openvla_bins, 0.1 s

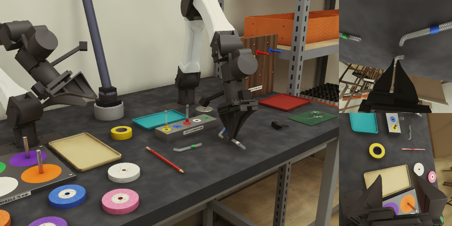R -219 -38 956, 63 75 21, 53 -22 -82, 75. L 175 64 1001, 13 98 -11, 88 -7 46, 7. Camera 417, -1 -94 -33

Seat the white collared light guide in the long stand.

128 128 128 128 128 128 255 124 119 131 131 106 139 0
